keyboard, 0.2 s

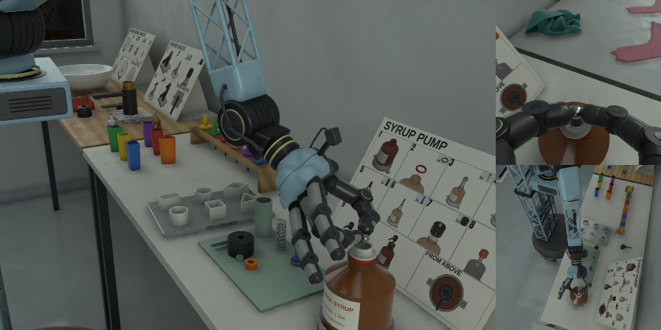R 182 390 714, 65 53 -55, -64 0 -76, 8, tips 0 -19 158, 30 110 168, 0 13 161, -30 110 168. Camera 576, 0 36 93, 100 0 0

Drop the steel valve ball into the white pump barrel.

> thumb 0 -2 1 middle 0 3 1
